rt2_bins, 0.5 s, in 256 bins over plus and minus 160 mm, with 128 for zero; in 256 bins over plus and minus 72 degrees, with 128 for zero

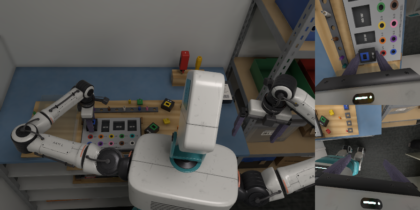R 240 -240 1213, 0 0 -100, 0 -100 0, 128. L 358 441 910, 0 0 -100, -97 -23 0, 59. Base. Camera -352 70 2030, 62 5 -78, 16 -98 7

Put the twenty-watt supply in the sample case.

0 128 128 128 128 128 128 0 129 127 137 128 128 128 107 128 128 128
